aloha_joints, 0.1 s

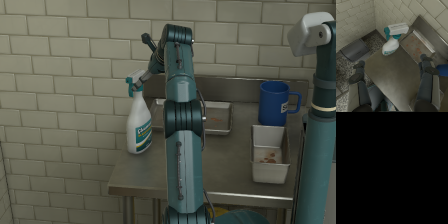R joints -24 103 24 42 16 74 48, 336 -386 1165, 38 -58 -72, -64 -73 24, 106, tips 0 -63 122, 10 62 123, -10 62 123. Torso joints 586. Camera 85 1048 1798, 13 -88 -46, -99 -14 -1
[-0.414, 1.791, 0.413, 0.732, 0.274, 1.285, 0.846, 1.00, 0.000, -0.063, 0.122, 0.010, 0.062, 0.123, -0.010, 0.062, 0.123, 0.586]

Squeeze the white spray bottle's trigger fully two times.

[-0.205, 1.652, 0.486, 0.616, 0.401, 1.369, 0.644, 1.00, 0.000, -0.063, 0.122, 0.010, 0.062, 0.123, -0.010, 0.062, 0.123, 0.586]
